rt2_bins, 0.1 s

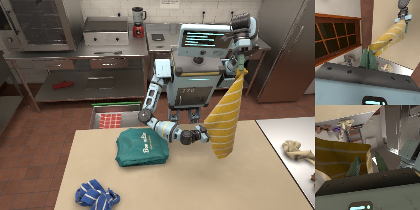R 439 53 1057, -25 97 -7, -97 -25 -1, 43. L 473 55 1543, 58 0 -82, -80 22 -57, 3. Base. Camera 1210 -435 2004, -74 10 -67, 11 99 3

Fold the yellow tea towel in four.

0 128 128 128 128 128 128 155 128 128 128 128 128 128 246 128 128 128
